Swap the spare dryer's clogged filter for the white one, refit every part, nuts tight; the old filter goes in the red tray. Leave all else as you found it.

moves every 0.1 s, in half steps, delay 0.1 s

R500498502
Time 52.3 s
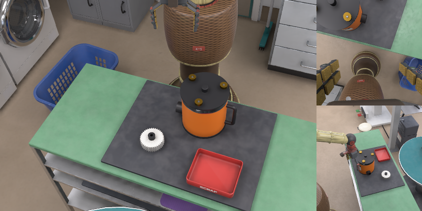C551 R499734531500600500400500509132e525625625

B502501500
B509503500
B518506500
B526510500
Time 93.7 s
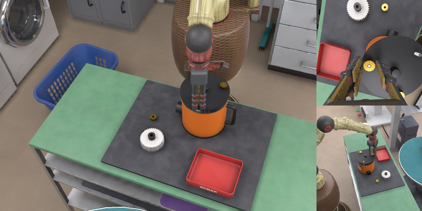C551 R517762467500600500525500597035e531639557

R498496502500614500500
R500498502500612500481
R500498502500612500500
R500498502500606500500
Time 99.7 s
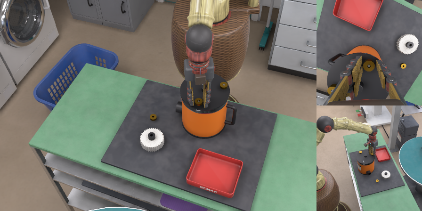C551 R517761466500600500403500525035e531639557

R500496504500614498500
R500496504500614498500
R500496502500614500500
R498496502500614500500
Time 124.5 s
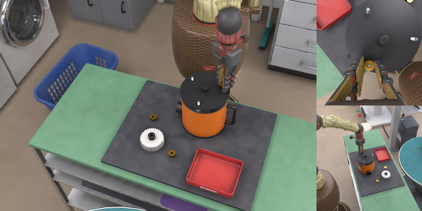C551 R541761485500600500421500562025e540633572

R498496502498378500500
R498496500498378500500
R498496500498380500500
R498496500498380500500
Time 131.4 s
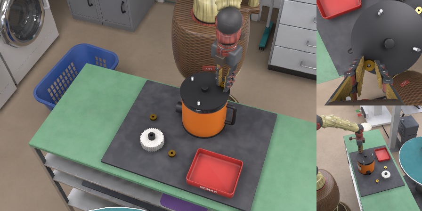C551 R541761485500600500405500533025e540633572

R498496500498378500500
R498496500498378500500
R498496500498378500500
R498496500498378500500
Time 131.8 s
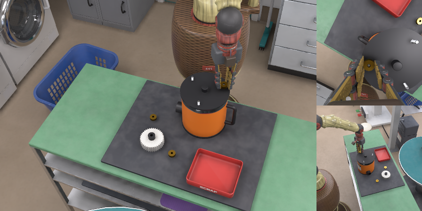C551 R540761485500600500410500457025e540633572

R500496500498378500500
R500496502498378500500
R500496502500378500500
R500496502500380500500
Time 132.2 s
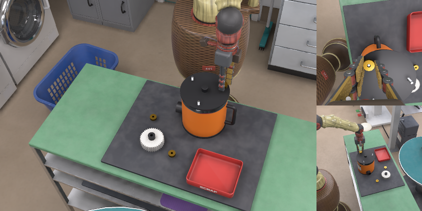C551 R541761485500600500477500403025e540633572

R500496502498380500500
R500496502498378500500
R498496502500378500500
R498496504500380500500
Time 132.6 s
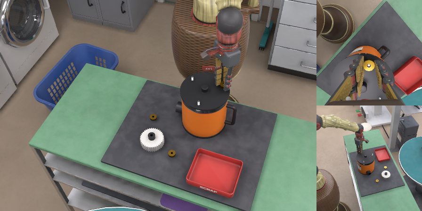C551 R541761484500600500561500421025e540633572

R498496504498386500510
R498496504498420500500
R498496502500458500500
hold
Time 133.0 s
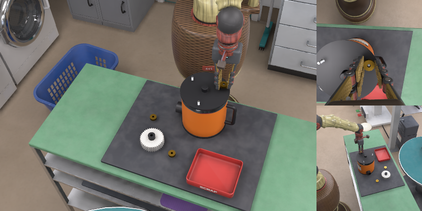C551 R541761485500600500597500478025e540633572

hold
hold
R498498504
hold
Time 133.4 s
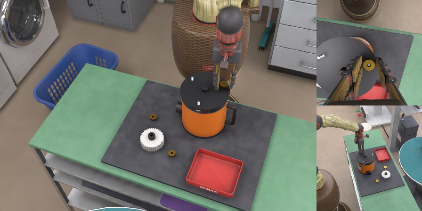C551 R541761484500600500598500481035e540633572

hold
hold
R498496502500542500500
R498496502500588500500
R498498502500606498500
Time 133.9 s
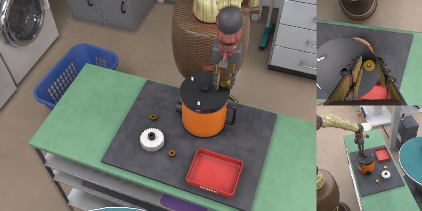C551 R541761485500600500592500461035e540633572

R498498502500608498500
R498498502500608500500
R498496502500608500500
R498496504500608500500
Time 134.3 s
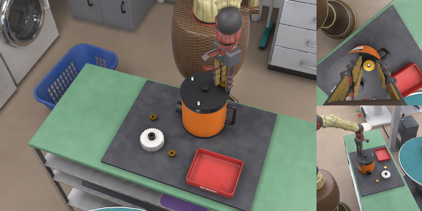C551 R541761484500600500537500407035e540633572

R498496504500608500500
R498496502500608500500
R498498502500608500481
R498498502500608500500
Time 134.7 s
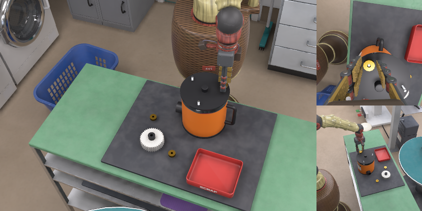C551 R541761484500600500460500409035e540633572

R498498504500600500500
R498496502500564500500
hold
R498496502500504498500
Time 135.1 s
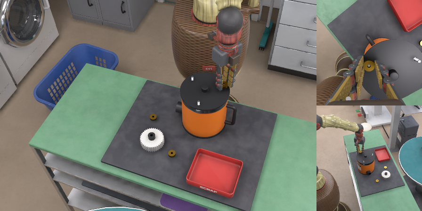C551 R541761484500600500416500446026e540633572

hold
hold
hold
R498496502500456500500
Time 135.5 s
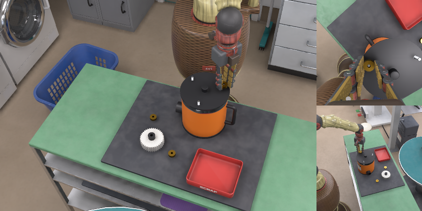C551 R541761484500600500416500446025e540633572

R498494502500412500500
R498494502500392500500
R498494502500392500500
R498494502498392500500
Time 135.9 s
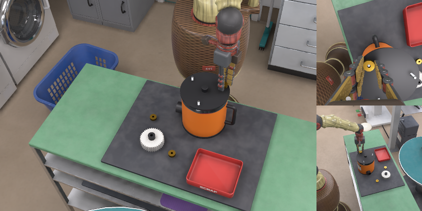C551 R541761484500600500462500408025e540633572

R498492502498392500500
R498492502500392500500
R498492502498392500500
R498492502498392500500
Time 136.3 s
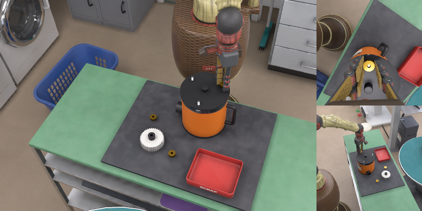C551 R541761485500600500548500412025e540633572

R498490502498392502500
R498494504498392500500
R498496502500398500500
R498498502500436500500
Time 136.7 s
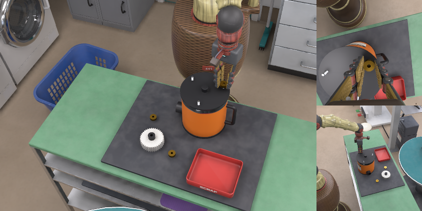C551 R541760485500600500593500463025e540633572

R498496502500476500500
hold
hold
R498472502
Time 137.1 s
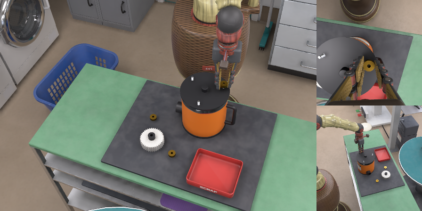C551 R541760485500600500598500481025e540633572

R502446504498506500500
R522428507498536500500
R549434512500568500500
R579460514502588500500
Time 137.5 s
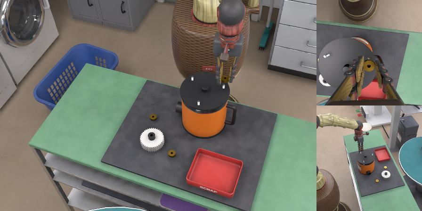C551 R544749485500600499593500464025e541629579

R601494517502596498500
R599534515500602498500
R582572512500606498500
R560604511500610496500
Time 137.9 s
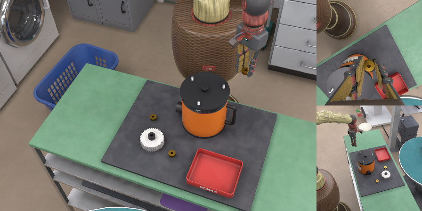C551 R564751488499600499547500412025e547631577

R540624510500616496500
R526634509500618498500
R516638507500620498500
R510632504498616500500
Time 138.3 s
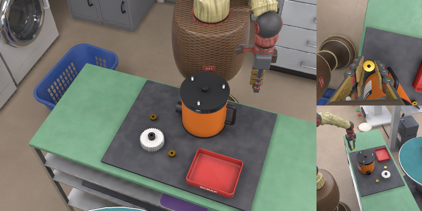C551 R572778489500600501465500406025e552640562

R504620504498604500500
R500598504498578500500
R498572504498540498500
R498548504498512498500
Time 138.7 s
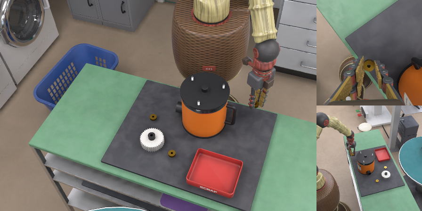C551 R574803489500600500414500448025e556650551

R496530504
R496518504500500500510
R498508502
hold
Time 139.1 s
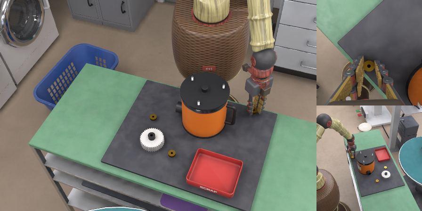C551 R573808489500600500414500449025e557652548

hold
hold
hold
hold
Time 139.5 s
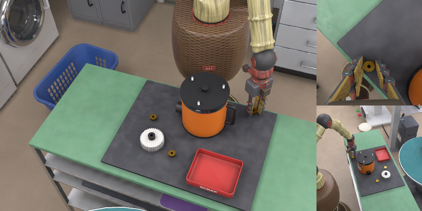C551 R574808489500600500414500449035e557653548

hold
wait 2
R498468502
R498436502500502500509
R498402502498514500500
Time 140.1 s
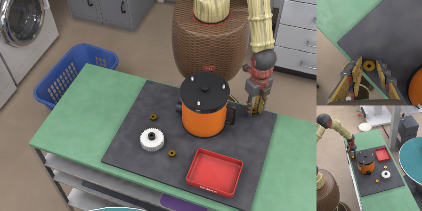C551 R574804489500600500414500449035e556649551

R496386504500526500500
R492374502500534500500
R486372499502536500500
R476372497502536500500
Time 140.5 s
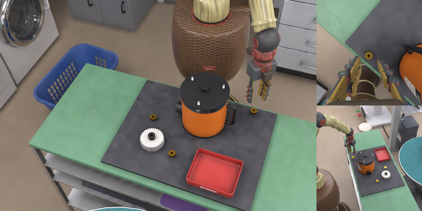C551 R573781490500600499406500466044e551638566

R466374496502536500500
R448382495502536500500
R430394493500536500500
R405426487500536500500
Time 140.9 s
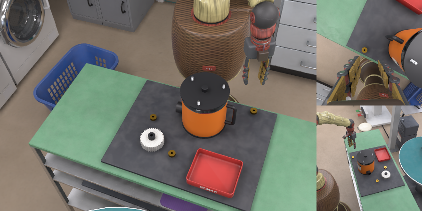C551 R564756488500600500400500492044e545630578

R385458484502538500500
R373484484502538500500
R373498484502536502500
R385510486500532502500
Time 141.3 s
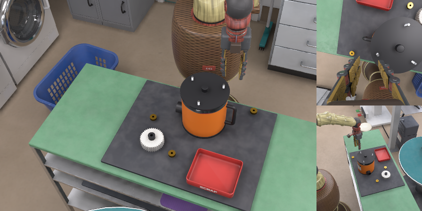C551 R538748484501600500402501522044e539630577

R404520489500528502500
R438528495500520504500
R468530498500514504500
R488520501
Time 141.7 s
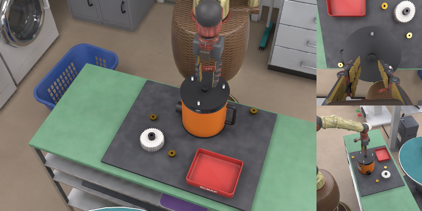C551 R524753482501600500407501536044e535632573

hold
hold
hold
R498512502500500500490
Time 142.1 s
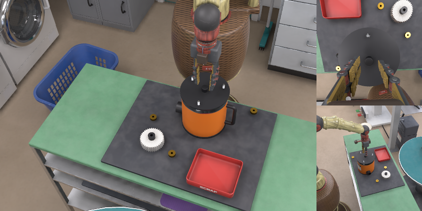C551 R523755482500600500407500538044e535632572

R498528502
R500532502
R500524502
hold
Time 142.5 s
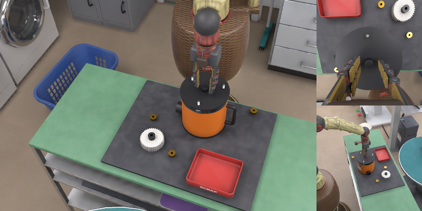C551 R524761482500600500407500538044e535634569

R498502504498500500460
R498496502498500500464
hold
hold
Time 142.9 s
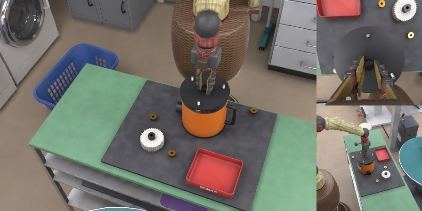C551 R524762483500600500407500537023e535634569

hold
hold
hold
hold
